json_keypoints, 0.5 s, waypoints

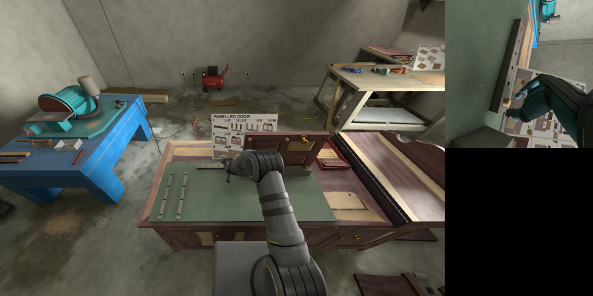R 632 114 60, 48 -43 -77, 67 74 0, 16, tips 13 20 105, 13 59 105, 6 37 62. Base. Head 0 45. Camera 21 159 806, 71 0 -71, 0 -100 0
{"arm": {"points": [575.1, 165.2, 152.4, 620.1, 100.3, 60.3, 644.1, 126.9, 60.3], "thumb": [12.9, 19.5, 104.9], "index": [12.5, 59.1, 105.2], "middle": [5.7, 36.8, 61.7]}, "base": [0.0, 0.0, 0.000], "head": [0.001, 0.786]}

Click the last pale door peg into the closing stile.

{"arm": {"points": [575.2, 165.2, 140.6, 620.8, 100.8, 48.6, 643.9, 126.4, 48.6], "thumb": [12.9, 21.5, 104.4], "index": [12.5, 57.4, 105.2], "middle": [5.7, 36.9, 61.5]}}
